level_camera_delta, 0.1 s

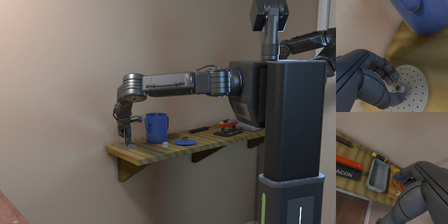R 520 198 1924, 0 100 0, -34 0 94, 81, tips 13 -10 103, 18 89 104, 3 90 105, -11 90 102, -24 88 86. L -197 467 1761, 0 100 0, 6 0 -100, 21, tips 13 -23 105, 20 -57 105, 5 -56 105, -9 -33 55, -18 -33 50. Base. Camera 490, 0 18 98, 100 0 0

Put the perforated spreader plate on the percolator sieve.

R500500500 L500507500500500500499t500499500i500500500m500499500r500500500l500499500 B500500500
